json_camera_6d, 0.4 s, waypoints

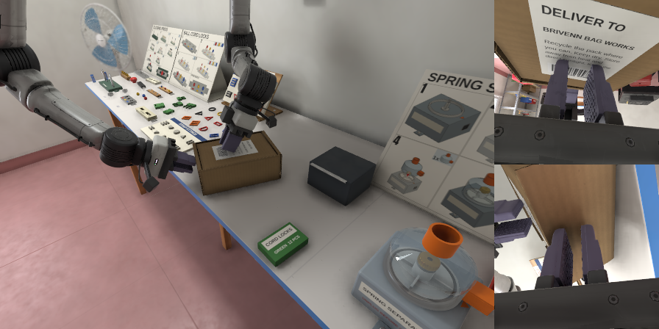R -156 -2 682, 86 23 46, -43 81 40, 13. L -50 -56 684, -43 81 39, 29 54 -79, 20. Base. Camera 446, -5 -82 -58
{"right": {"position": [-0.156, -0.002, 0.682], "rotation": [0.285, 0.542, -0.791, -0.429, 0.810, 0.400], "gripper": 0.013}, "left": {"position": [-0.050, -0.056, 0.684], "rotation": [0.856, 0.227, 0.465, 0.288, 0.538, -0.792], "gripper": 0.020}, "base": [0.000, 0.000, 0.000]}

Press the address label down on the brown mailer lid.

{"right": {"position": [-0.156, -0.002, 0.684], "rotation": [0.285, 0.543, -0.790, -0.434, 0.808, 0.399], "gripper": 0.013}, "left": {"position": [-0.085, -0.046, 0.679], "rotation": [0.850, 0.235, 0.471, 0.286, 0.545, -0.788], "gripper": 0.020}, "base": [0.000, 0.000, 0.000]}
